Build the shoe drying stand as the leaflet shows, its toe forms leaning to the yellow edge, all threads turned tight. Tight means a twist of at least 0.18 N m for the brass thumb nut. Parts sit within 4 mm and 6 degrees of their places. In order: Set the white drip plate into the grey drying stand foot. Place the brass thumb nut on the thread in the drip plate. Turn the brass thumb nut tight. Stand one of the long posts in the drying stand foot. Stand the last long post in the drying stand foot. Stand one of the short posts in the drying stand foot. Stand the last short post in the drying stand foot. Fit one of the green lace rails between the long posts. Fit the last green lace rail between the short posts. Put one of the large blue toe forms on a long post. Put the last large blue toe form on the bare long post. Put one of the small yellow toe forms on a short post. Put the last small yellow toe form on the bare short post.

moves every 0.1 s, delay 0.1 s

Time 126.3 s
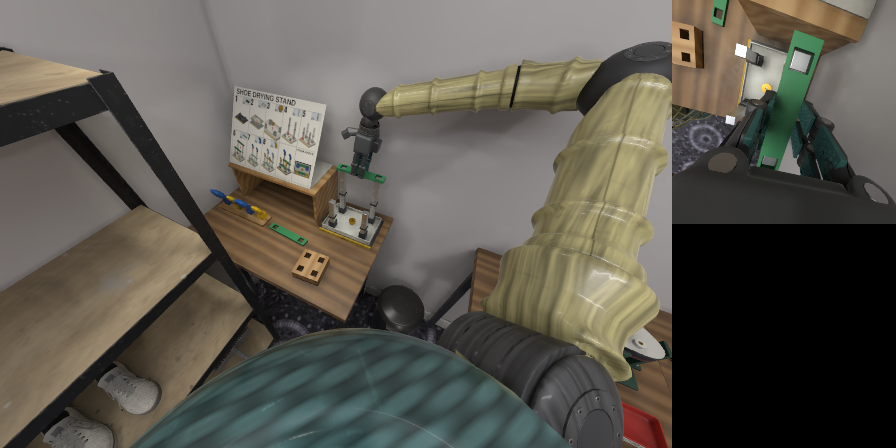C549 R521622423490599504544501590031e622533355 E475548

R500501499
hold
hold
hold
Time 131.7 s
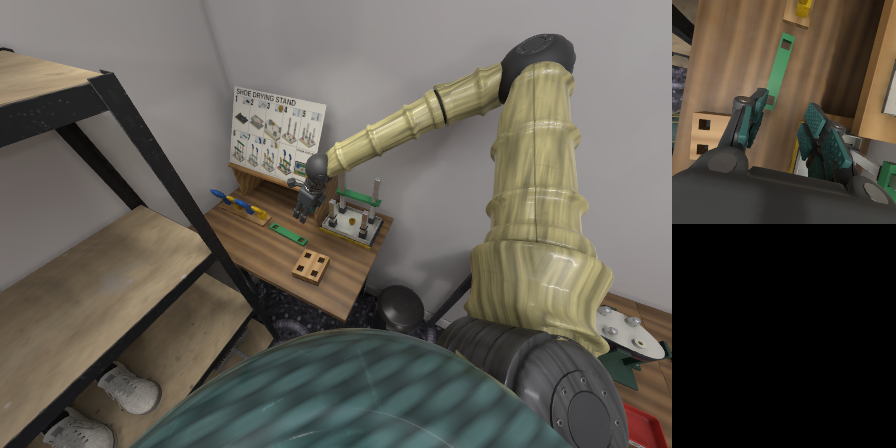C549 R468650393468593518549500587050e589534372 E475548

R463533511503501505500
R469534510502501504500
R475533508502500504500
R484528506502500503500
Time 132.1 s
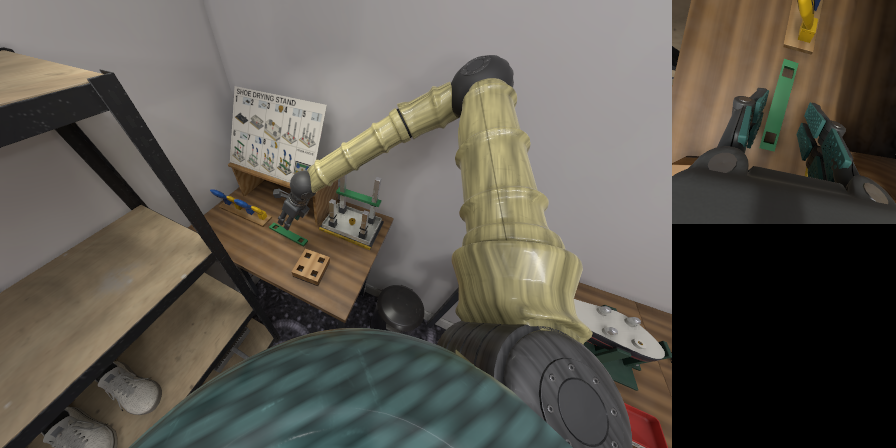C549 R452663397462590522551501586050e573543380 E475548

R493521504502500502500
R497511502
hold
hold
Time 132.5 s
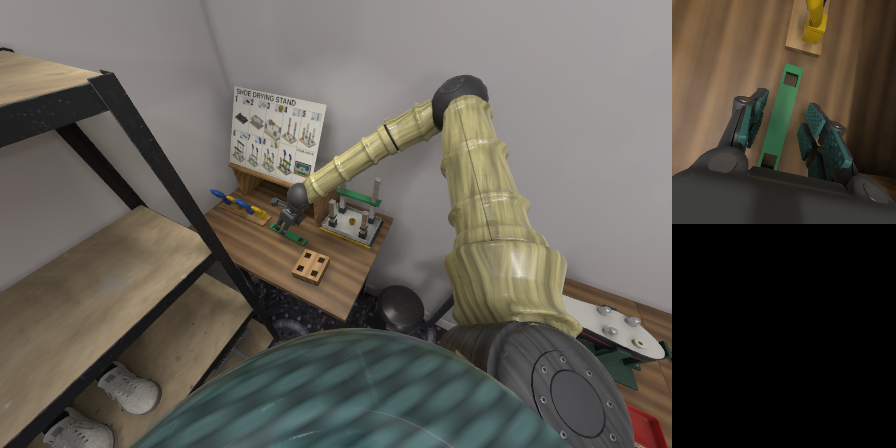C549 R447673398459588524551500586050e568551382 E475548

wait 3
R500500500
R500500500
R501500501
hold
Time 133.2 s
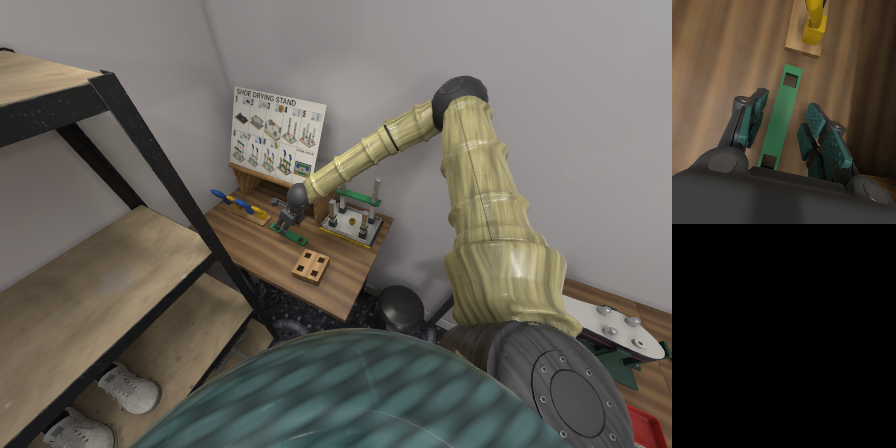C549 R447673398459588524551500586050e568552382 E475548

R500500500
hold
hold
R498511501
R497521502500501500500
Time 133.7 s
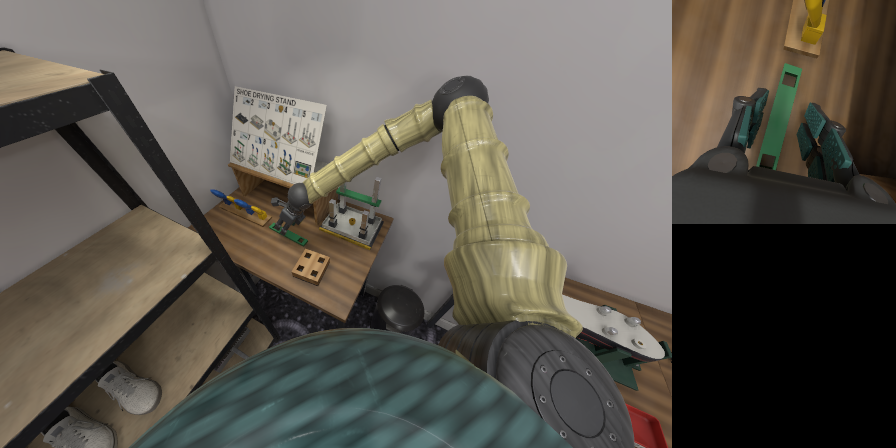C549 R447673399459588524551500586050e569552382 E475548

R496523502
R497519502
R499510500
R500503500
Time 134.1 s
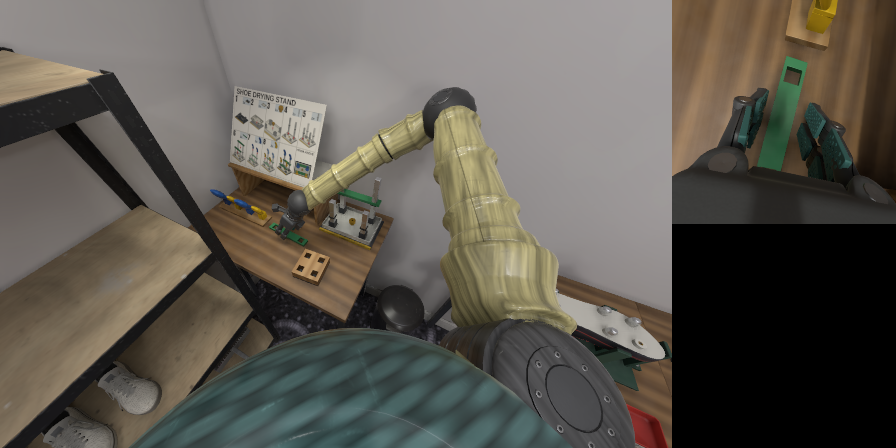C549 R446682399459588524551500586050e565558384 E475548

hold
R500500500500500500470
hold
hold
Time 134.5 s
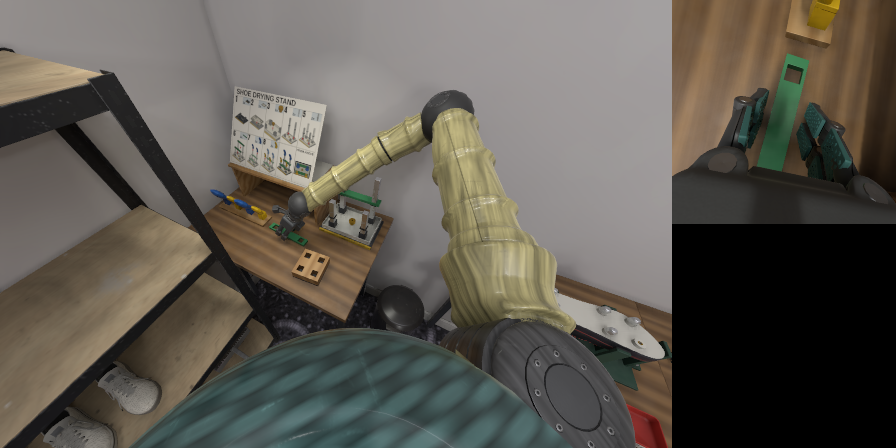C549 R446683400459588524551500586044e565559384 E475548

hold
hold
hold
R500489500
R501477499
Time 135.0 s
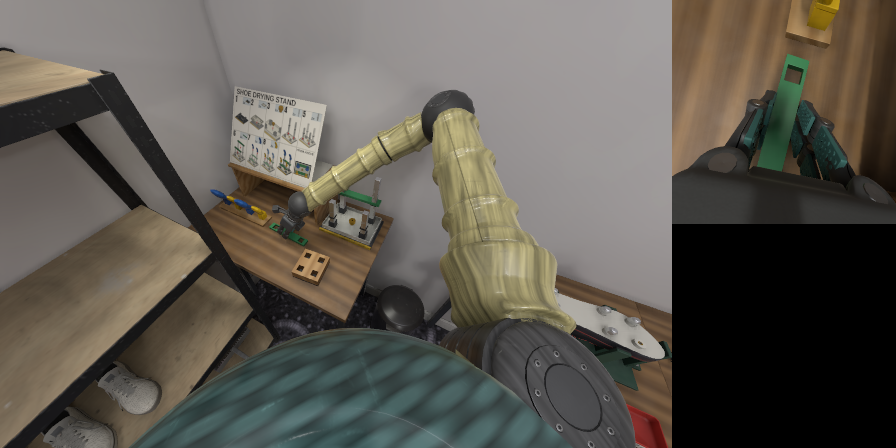C549 R446683400459588524551500586031e565559384 E475548

R508466498e515475493
R515459497500499500500e524471490
R523456496500498500500e532470487
R529457496e537470484
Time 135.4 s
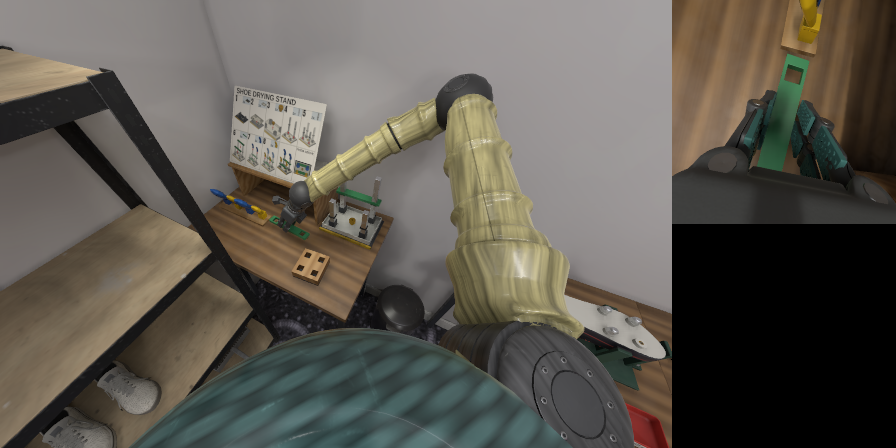C549 R450669399459588524551500586031e572549381 E475548

R533460495499499500500e540475482
R536462495499498499500
R537463495500498499500
R538465496500498500500
